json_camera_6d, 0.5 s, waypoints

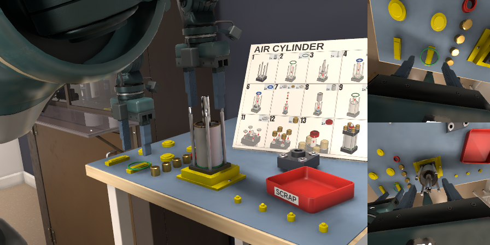R 46 -44 803, 9 97 23, 68 11 -72, 66. L -113 60 921, 8 97 23, 69 12 -72, 70. Base. Camera 310, -8 -97 -22
{"right": {"position": [0.046, -0.044, 0.803], "rotation": [0.725, -0.223, 0.652, 0.683, 0.110, -0.722], "gripper": 0.066}, "left": {"position": [-0.113, 0.060, 0.921], "rotation": [0.724, -0.214, 0.655, 0.685, 0.118, -0.719], "gripper": 0.070}, "base": [0.000, 0.000, 0.000]}

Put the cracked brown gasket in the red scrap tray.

{"right": {"position": [0.048, -0.006, 0.812], "rotation": [0.724, -0.222, 0.653, 0.684, 0.113, -0.721], "gripper": 0.066}, "left": {"position": [-0.113, 0.059, 0.922], "rotation": [0.724, -0.213, 0.656, 0.685, 0.117, -0.719], "gripper": 0.070}, "base": [0.000, 0.000, 0.000]}
